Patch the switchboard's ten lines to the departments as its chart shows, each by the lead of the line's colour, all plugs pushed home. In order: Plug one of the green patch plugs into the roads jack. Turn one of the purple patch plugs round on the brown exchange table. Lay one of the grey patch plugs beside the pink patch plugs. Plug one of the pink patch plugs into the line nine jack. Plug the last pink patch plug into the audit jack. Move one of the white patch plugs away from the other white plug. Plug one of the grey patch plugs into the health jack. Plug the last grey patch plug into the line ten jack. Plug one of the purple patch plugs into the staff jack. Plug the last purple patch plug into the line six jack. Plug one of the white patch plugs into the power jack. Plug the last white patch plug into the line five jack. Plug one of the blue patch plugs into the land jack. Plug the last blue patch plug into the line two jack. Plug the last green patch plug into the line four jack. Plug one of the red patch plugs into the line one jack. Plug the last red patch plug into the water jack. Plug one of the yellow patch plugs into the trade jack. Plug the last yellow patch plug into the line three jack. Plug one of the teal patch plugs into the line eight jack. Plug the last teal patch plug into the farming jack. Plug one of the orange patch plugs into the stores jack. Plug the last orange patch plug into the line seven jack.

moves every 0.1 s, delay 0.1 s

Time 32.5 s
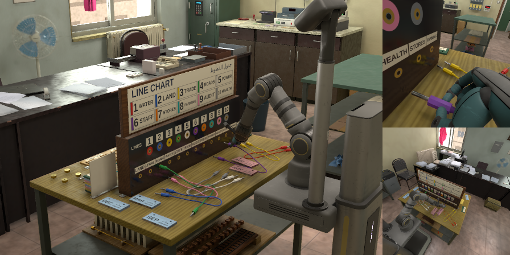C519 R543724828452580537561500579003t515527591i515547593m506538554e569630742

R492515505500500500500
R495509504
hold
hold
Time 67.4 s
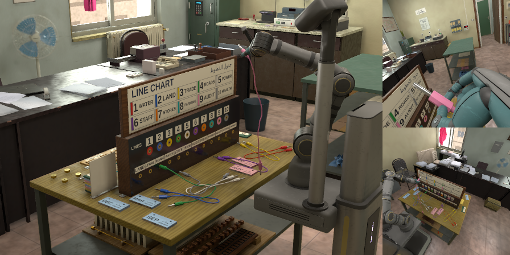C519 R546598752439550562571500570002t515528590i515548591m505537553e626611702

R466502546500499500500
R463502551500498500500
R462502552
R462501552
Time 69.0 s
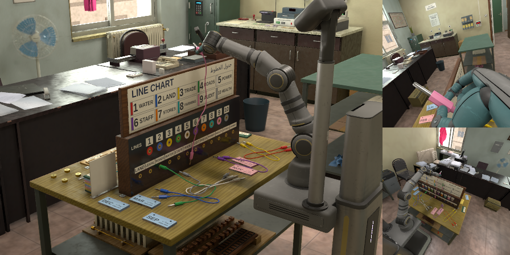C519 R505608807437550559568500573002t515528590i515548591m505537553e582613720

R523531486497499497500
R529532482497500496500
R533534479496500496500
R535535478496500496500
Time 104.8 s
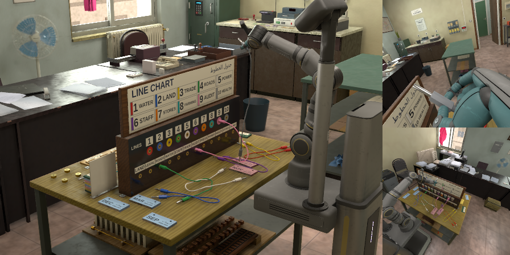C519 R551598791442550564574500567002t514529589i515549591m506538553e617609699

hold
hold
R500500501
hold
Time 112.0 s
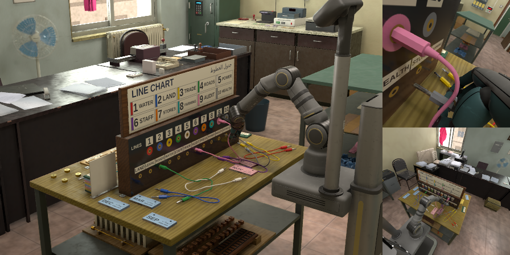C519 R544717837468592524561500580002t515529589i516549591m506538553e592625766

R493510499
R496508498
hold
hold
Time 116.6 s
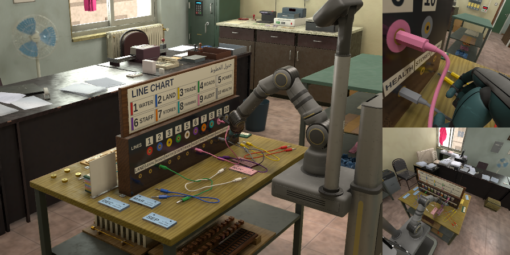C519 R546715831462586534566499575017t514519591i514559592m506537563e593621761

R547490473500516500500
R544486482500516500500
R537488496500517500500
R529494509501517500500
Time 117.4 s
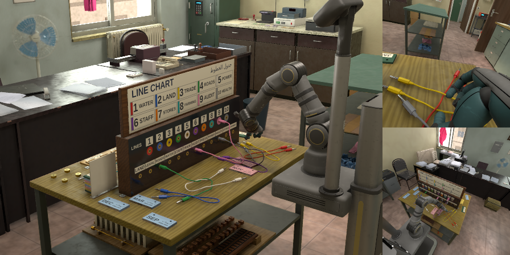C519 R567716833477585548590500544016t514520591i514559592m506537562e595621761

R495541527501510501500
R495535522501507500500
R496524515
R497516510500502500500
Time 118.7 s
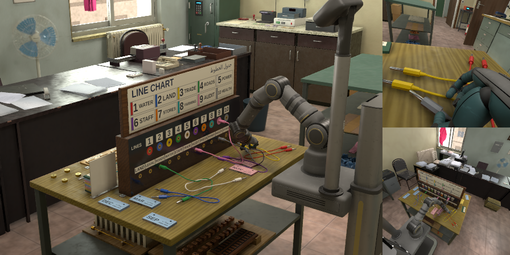C519 R564733847482584551594500534016t514520591i514559592m506537562e585638774

R499510506
R500506503
hold
hold
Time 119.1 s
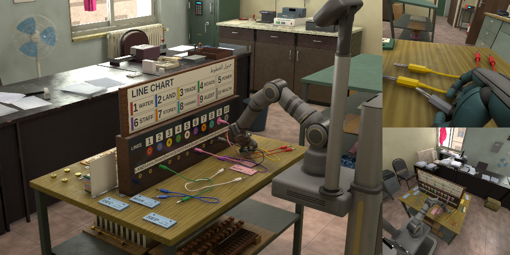C519 R564737848481584551594501534016t514520591i514559592m506537562e584640775

R500500500
hold
Rt500501500i500497500
Rt501503500i501495500
Rt501504500i501495500
Ri501495500
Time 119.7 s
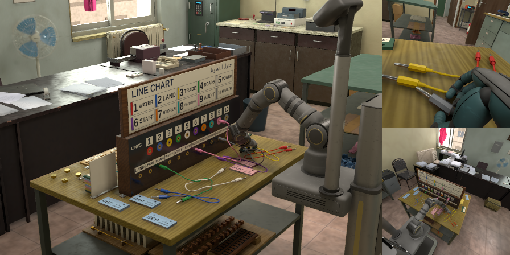C519 R564737848481584551594501534012t514521591i514556592m506537562e584640775

Rt500503500i500495500
Ri500495500
Rt500503500i500495500
Rt500500499i500499500
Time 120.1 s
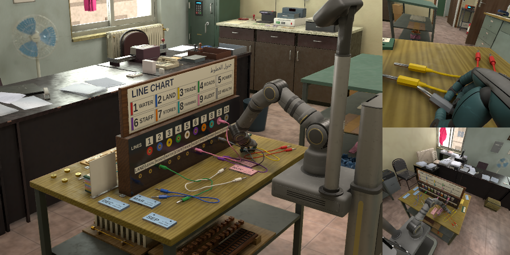C519 R564737848481584551594501534007t515524591i515551592m506536562e584640775

Rt501509495i502490494m500500499
Rt502520488i504482486m500500497
Rt503526482i506477479
R501498500t504525484i506478480m500500497
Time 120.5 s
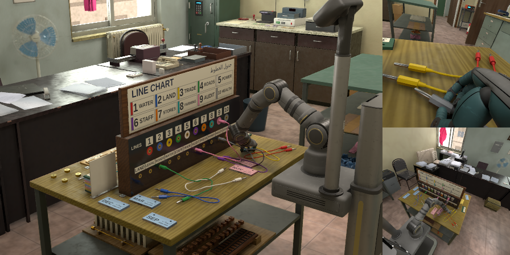C519 R564737848481584551594501534003t514527589i515549591m506537561e584640775

R502494499t504525484i506476480m500500497
R504488499
R506482498m500500497
R511475498t504524483i506475479
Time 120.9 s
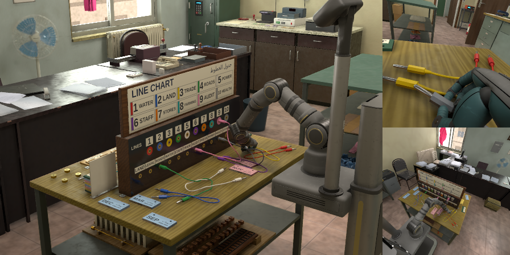C519 R565734848481584551594500534002t514528589i515549591m506537557e585638774

R515470498499499499500
R521468494499497499500m500500498
R524468489499493499500
R522468483498489499500
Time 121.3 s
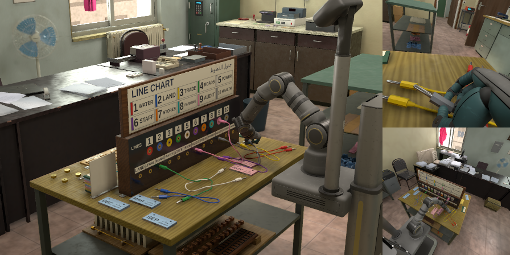C519 R570724846480584550593500537002t514529589i515549592m506537555e592628769

R517467480497486498500m500501498
R506465482497482497500
R493464487497480497500
R478464497496478497500
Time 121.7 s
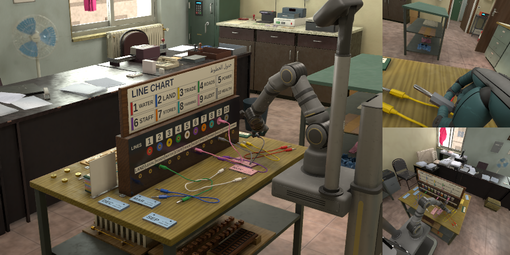C519 R575712840473586543585499553002t514529589i515549592m506538553e603617760

R466466507496479497500
R459472516497480498500
R457478521497483498500
R462485521498487499500
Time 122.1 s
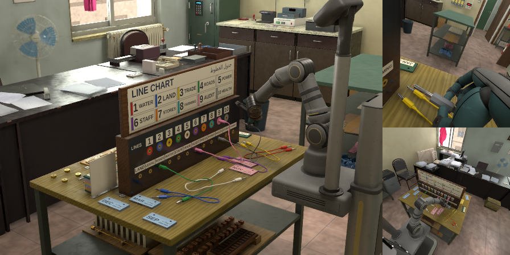C519 R563701842467589532568500573002t514529589i515549592m506538553e605615759

R469490518499491499500
R479495513499494500500
R486498509500497500500
hold
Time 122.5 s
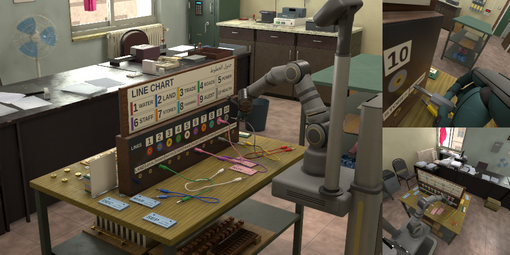C519 R552697847465590526560500580002t514529589i515549592m506538553e602618764

hold
hold
hold
hold
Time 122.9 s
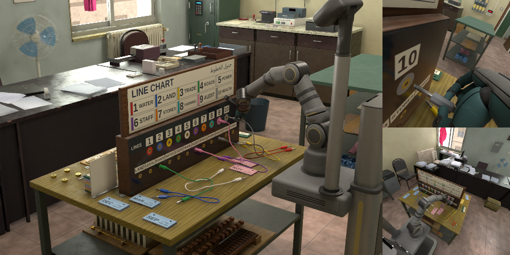C519 R551697848464590526559500580002t514529589i515549592m506538553e602619764

hold
hold
hold
hold
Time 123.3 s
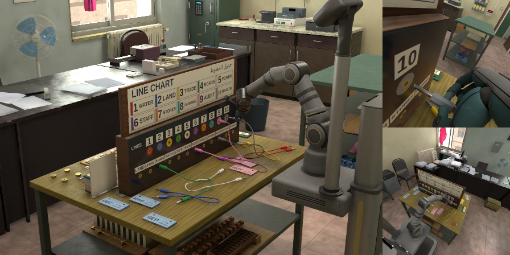C519 R551697848464590526560500580002t514529589i515549592m506538553e602619764

hold
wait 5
R498500501497501496500
R496501502495502494500
R495501503495502494500
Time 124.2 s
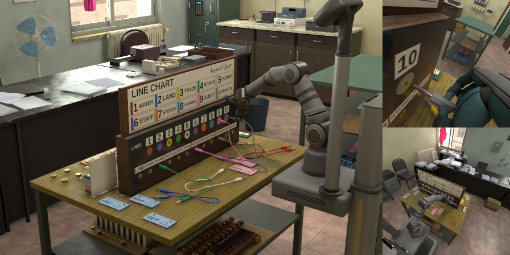C519 R551698848468592524560500580002t514529589i515549592m506538553e601620765

R495501503
R495499504t505524484i507475478
R494499504
R492500505
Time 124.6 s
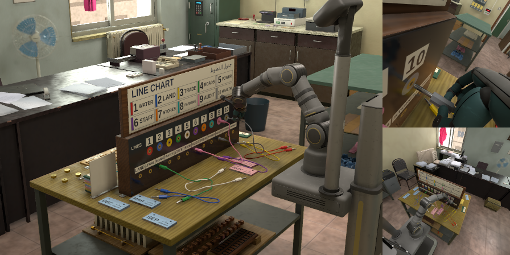C519 R549698849471593522561500579002t515529589i515549592m506538553e599622767

R491500506
R491500506
R492499507501500501500
R491500507
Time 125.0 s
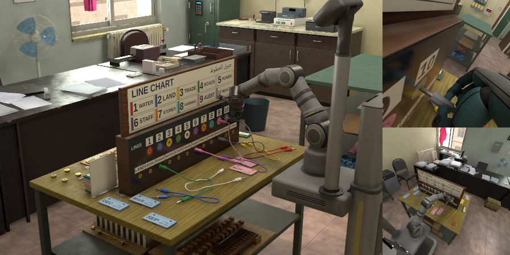C519 R546698851471593523561500579002t515529589i515549592m506538553e598624769

R489500508
R488501509
R488500509501499501500
R486500510
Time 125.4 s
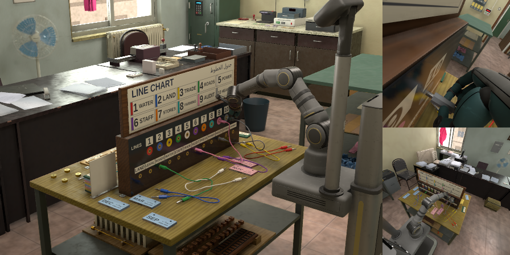C519 R544698853470592523562500579002t513529589i515549592m506538553e596626771

R485500510501499501500t506524483i507475479
hold
hold
hold
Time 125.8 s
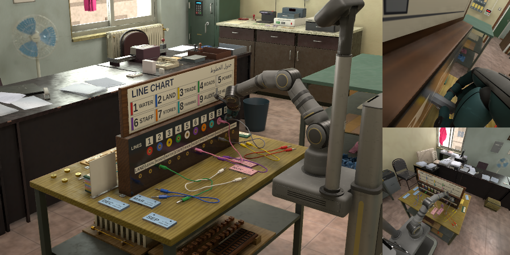C519 R542698855469592524562500579002t512529589i515549592m506538553e595628772

R496500502t505519488i505479485
R498500500t502507497i502492496
R499500499t500499500i500499500
R500500498t500499500i500501500
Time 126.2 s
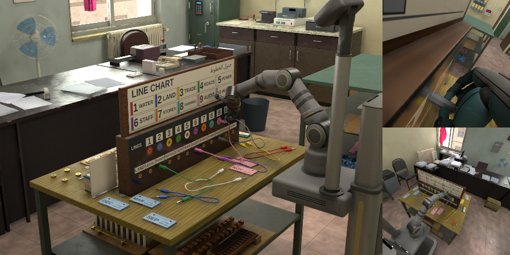C519 R542698855469592524561500579003t513528589i516550592m506538553e595627771

R502498497t500498500i500501500
R506495495t500497500i500501499e503493492
R513491490t499494501i499505499m500500501
R520489484500500501500t500489501i498511498m500499505
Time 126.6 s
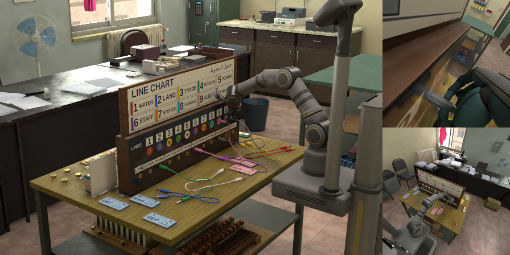C519 R544696853469592524561500579008t512525589i515553592m506538553e597624769

R530490477t500486502i498516499m500500505
R537492471501499501500t500484506i498517504m500500505
R538496465501499501500t500486508i499515508m500500505
R533502460501498502500t501490507
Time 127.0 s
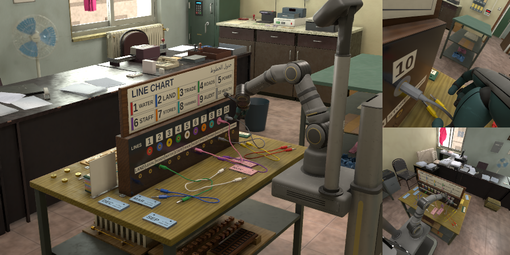C519 R556693843467591525560500580034t512508595i512572595m506537559e605615759

R520508457501499502500m500499503
R505514455501498502500
R487518453501499502500
R474522452501498502500
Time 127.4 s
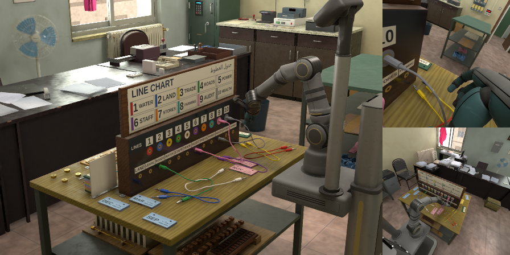C519 R559697827464590526558500581042t513503599i513577599m506536562e611611750

R466525453
R463528455501498502500
R464533464
R467537473501499502500
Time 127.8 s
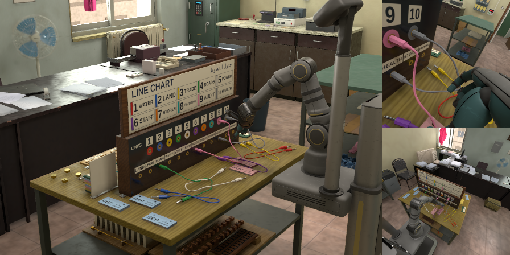C519 R547707811461588527557500582041t513503599i513577599m506536562e603613751

R471542487501499502500
R475545497501498502500
R480542505501498502500
R484536508
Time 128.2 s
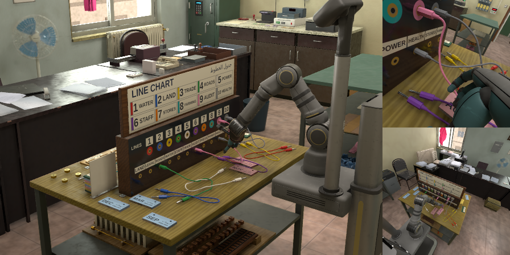C519 R537722808459587527556500583041t513503599i513577599m506536562e590622756

R489526508
R493517506
R497508504
hold
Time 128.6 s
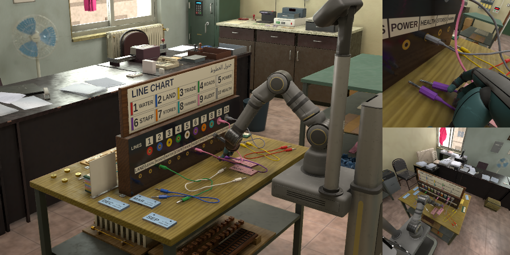C519 R534730810458587527555500583041t513503599i513577599m506536562e584628759

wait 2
R498501502
R495502505
R491504507
R490504509501500501500
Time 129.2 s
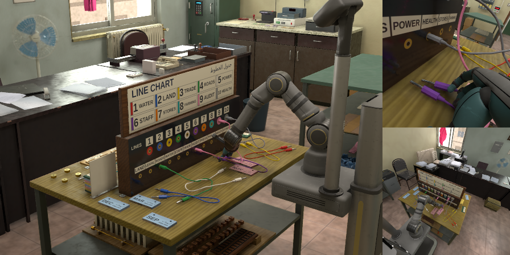C519 R533731811458587527555500583041t513503599i513577599m506536562e583629760

R491507507
R494509505
R496509503500500500500
R498507502
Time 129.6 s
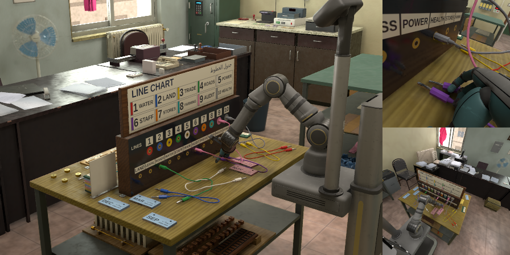C519 R529733813458586528555500583041t513503599i513577599m506536562e581632761

R499504501
R500502500
hold
hold
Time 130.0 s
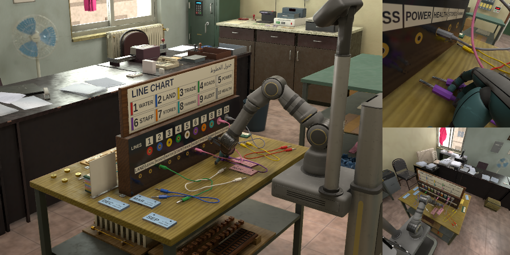C519 R529735814458586528555500583041t513503599i513577599m506536562e580633761

R500500501t499502498i500497497
R500501501t499508492i500491492
Rt500511492i500488493
R499502501t501510494i501489495
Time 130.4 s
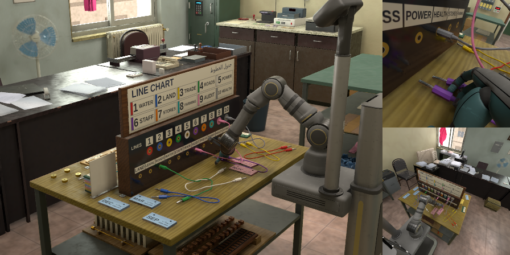C519 R529735814458586528555500583034t513507595i513570594m506536562e580633761

R499502501t501509498i501491499
R499502501t501505499
R499502501i500496500
R499502501i500498500
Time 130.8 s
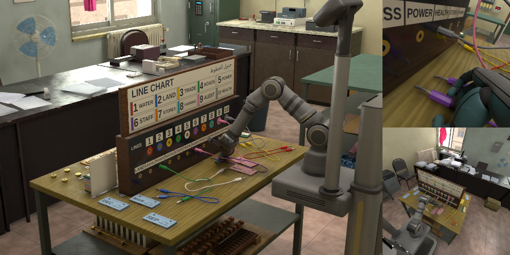C519 R529736814458586528555500583019t514517591i514560592m506536562e580634762

R499502501
Rt500502500
R500500501t500501500i501497499
R501500501t501508498i502491496m500500498
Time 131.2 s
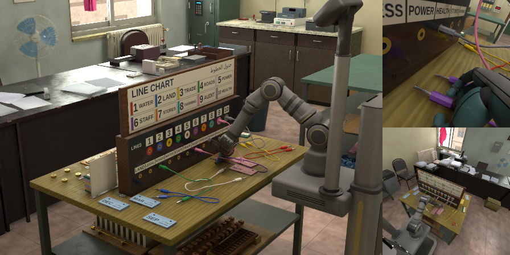C519 R528736814458586528555500583017t514518590i514559592m506536562e579635762

R502501503t500502499i500498499m499500500
R503501505t500501500i499502501
R504501506i499505502
R503500506m500501501
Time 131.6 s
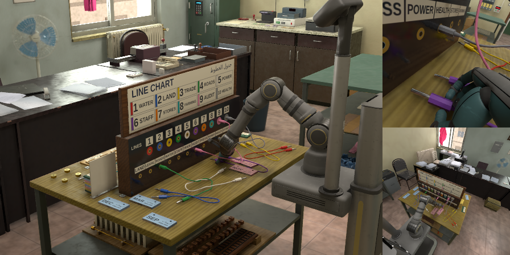C519 R529737815458586528555500583012t514521590i514556591m505536561e579635762

R502500504m500501502
hold
R501500501
hold
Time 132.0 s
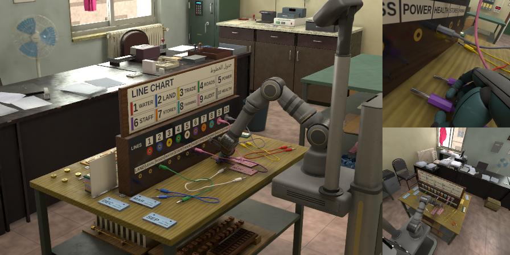C519 R529737816458586528555500583014t514521590i514558591m505537562e580635762

Rm501500501
hold
hold
hold
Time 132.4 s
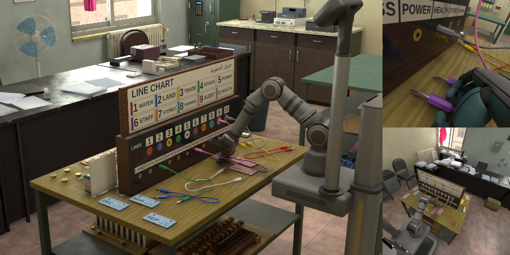C519 R530737816458586528555500583014t514521590i514558591m506537563e580635763

Rt501505500i501495500m499500500
hold
Ri500495500
Ri500495500
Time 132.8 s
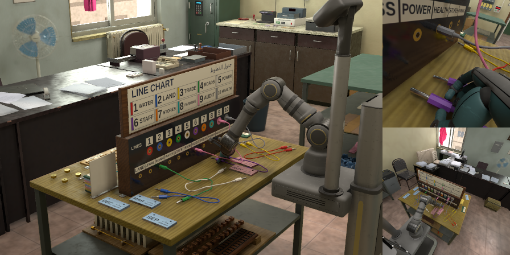C519 R530737816458586528555500583008t515525590i515554591m505537563e580635763

Ri500495500
Rt499496500
hold
Rt501510496i502491495m500500499
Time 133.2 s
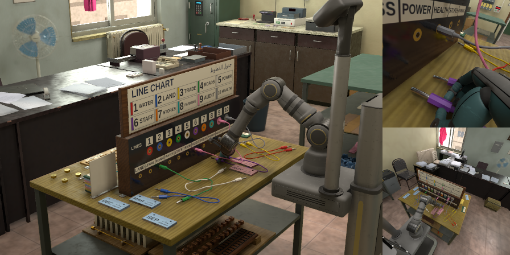C519 R530737816458586528555500583008t514523590i515550592m505537563e580635763

Rt503522489i504482487m500500497
Rt504529482i506478480
R500498500t504525485i505479483m500500497
R501496500t503521487i504481486m500500497
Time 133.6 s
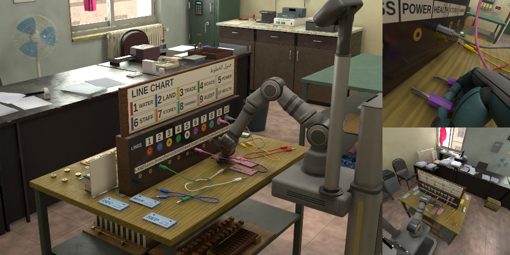C519 R530737816458586528555500583003t514527590i515548591m505537560e580635762

R502491499t502517491i503484490
R504484498t502512494i503487492m500500497
R504476497t501511494
R504467496i502488492m500500497
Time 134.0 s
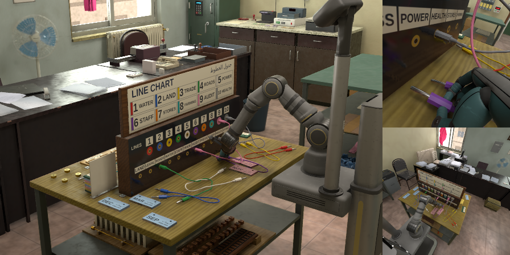C519 R530732815458586528555500583003t515527590i515548591m505537556e582631761

R503462494
R502458493
R498459489m500501498
R494463484
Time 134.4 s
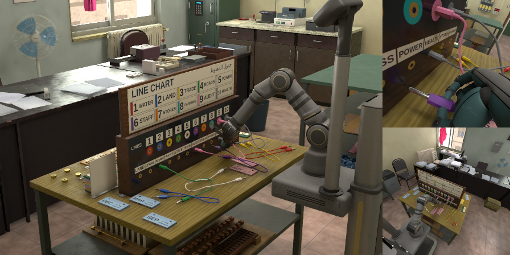C519 R531718813458586528555500583003t514527590i517548591m505537554e590623757

R489471477
R484480470
R479487464
R476492460
